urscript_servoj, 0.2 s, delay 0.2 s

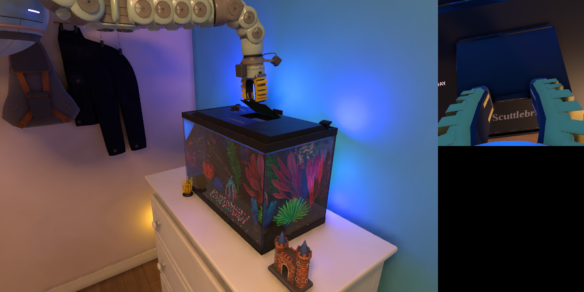R joints -56 29 13 2 2 -30 -14, 651 313 365, 5 5 -100, 70 -71 0, 40. Torso joints 990. Camera 735 -507 482, -23 92 -32, 97 23 -2
servoj([-0.9858, 0.5107, 0.2255, 0.0266, 0.0326, -0.5235, -0.2418])
rq_move(138)
set_torso([0.990])

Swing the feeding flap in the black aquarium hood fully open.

servoj([-1.3558, 0.4575, 0.4832, 0.0805, 0.2113, -0.5518, -0.3390])
rq_move(143)
set_torso([0.989])
